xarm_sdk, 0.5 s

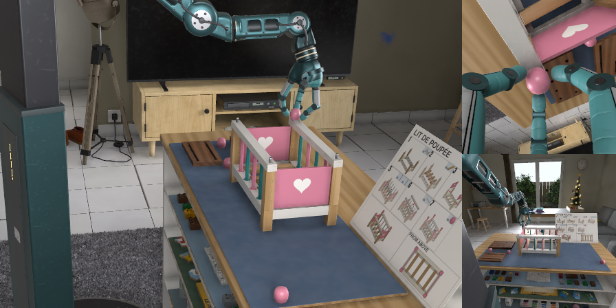R 560 -237 210, -7 21 -98, -29 93 22, 36, tips 0 -26 152, 23 13 152, -23 13 153. Base. Camera -617 -1673 795, 52 77 -36, 84 -54 4
arm.set_servo_cartesian([560.3, -236.9, 210.2, 167.6, 0.0, -162.5])
arm.set_gripper_position(208)
arm.move_thumb(0.0, -26.3, 152.3)
arm.move_index(22.7, 13.1, 152.4)
arm.move_middle(-23.0, 13.3, 152.6)
base.move(0.0, 0.0, 0.0)

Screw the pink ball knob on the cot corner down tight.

arm.set_servo_cartesian([559.9, -236.8, 209.5, 167.6, 0.0, -162.5])
arm.set_gripper_position(147)
arm.move_thumb(0.0, -21.3, 152.3)
arm.move_index(18.7, 11.1, 152.4)
arm.move_middle(-18.1, 10.3, 152.6)
